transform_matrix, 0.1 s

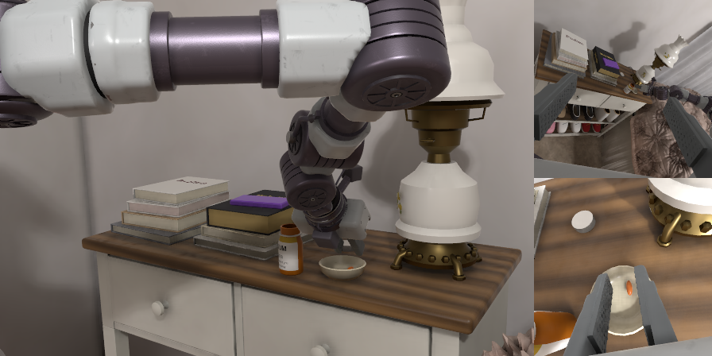R 389 -653 863, 57 -48 -67, -64 -77 0, 26. L 487 88 1217, 25 -94 -22, -85 -32 42, 104. Camera -472 -356 1145, 97 -18 -17, -18 -98 -3
right matrix: 0.515 -0.641 0.569 0.389 -0.431 -0.767 -0.475 -0.653 0.741 0.000 -0.671 0.863; gripper: 0.026
left matrix: 0.465 -0.849 0.250 0.487 -0.085 -0.324 -0.942 0.088 0.881 0.417 -0.222 1.217; gripper: 0.104

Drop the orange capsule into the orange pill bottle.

right matrix: 0.485 -0.693 0.534 0.390 -0.466 -0.721 -0.513 -0.654 0.740 0.000 -0.672 0.848; gripper: 0.016
left matrix: 0.465 -0.849 0.250 0.487 -0.084 -0.323 -0.943 0.088 0.882 0.417 -0.221 1.217
